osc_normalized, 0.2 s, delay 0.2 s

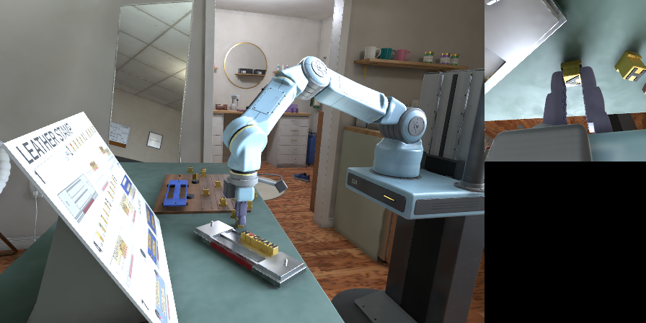R 671 221 23, 0 -1 -100, 5 -100 1, 15. Base. Camera 842 881 312, -24 -95 -21, -97 24 4

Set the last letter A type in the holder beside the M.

[0.000, -0.001, 0.083, 0.000, 0.000, 0.000, 1.00, 0.000, 0.000, 0.000]
